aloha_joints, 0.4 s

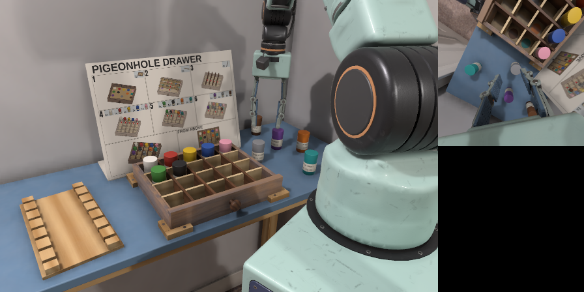R joints 39 45 -10 84 10 54 7, 426 -393 136, -2 5 -100, 86 51 1, 52. Torso joints 405. Camera -44 377 489, 57 -69 -44, -76 -65 2
[0.677, 0.792, -0.173, 1.468, 0.175, 0.947, 0.127, 0.38, 0.405]

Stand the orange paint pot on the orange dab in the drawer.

[0.851, 0.929, -0.173, 1.211, 0.167, 1.035, -0.043, 0.38, 0.405]
